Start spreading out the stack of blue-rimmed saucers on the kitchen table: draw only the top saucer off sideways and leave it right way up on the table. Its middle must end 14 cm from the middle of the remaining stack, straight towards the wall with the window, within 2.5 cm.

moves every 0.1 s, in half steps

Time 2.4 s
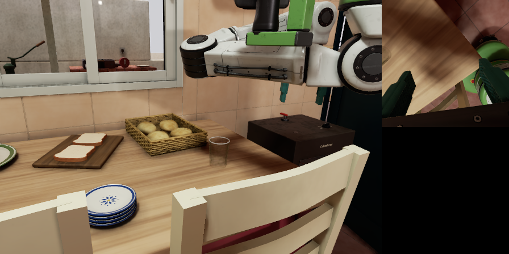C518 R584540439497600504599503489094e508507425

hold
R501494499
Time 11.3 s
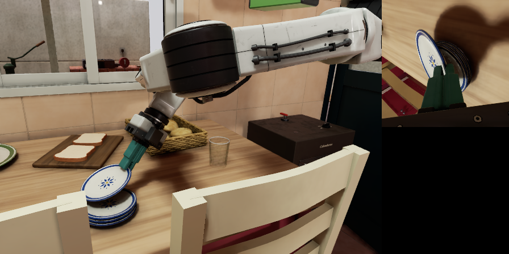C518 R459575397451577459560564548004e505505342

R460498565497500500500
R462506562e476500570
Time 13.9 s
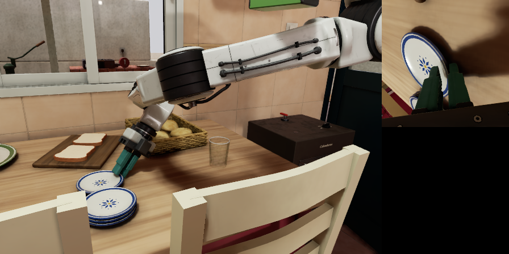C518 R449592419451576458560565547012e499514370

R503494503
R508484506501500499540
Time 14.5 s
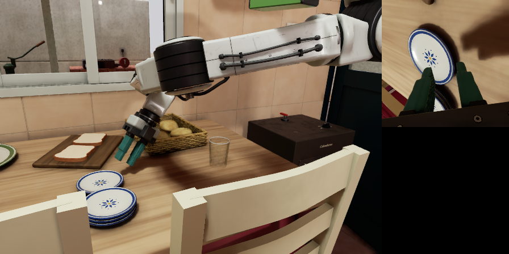C518 R454581422455580462563560550038e498509369

R518432516511498489500
R515442513510500490500
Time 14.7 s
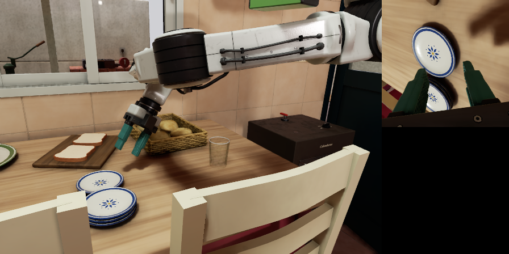C518 R455574424458584465565555553056e498506367

R511458509507500493500
R507476507504498496500
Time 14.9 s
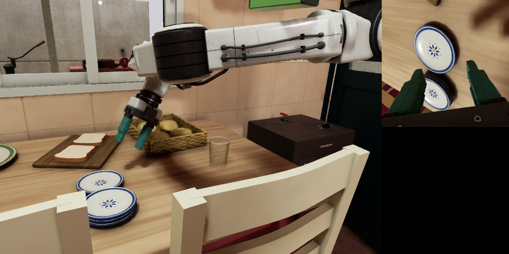C518 R457570425460585467566552554060e498504365

hold
R500498500
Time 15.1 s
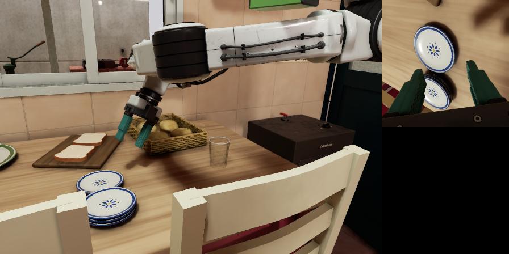C518 R457570425460586467566552555060e498503365

hold
hold
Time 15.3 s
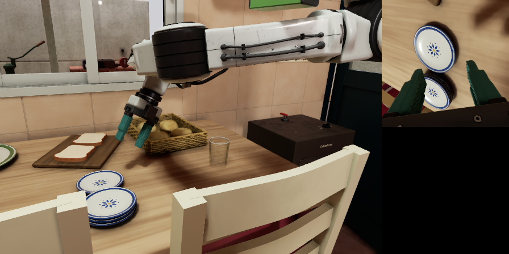C518 R457570425461586467566552555060e498503365

hold
hold
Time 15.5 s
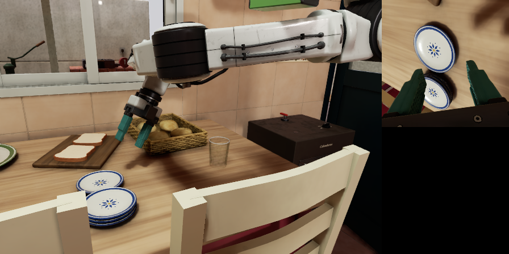C518 R457570425461586467566552555060e498503365

hold
hold
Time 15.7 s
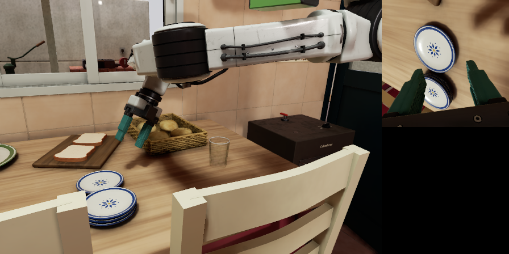C518 R457570425461586467566552555060e498503365

done
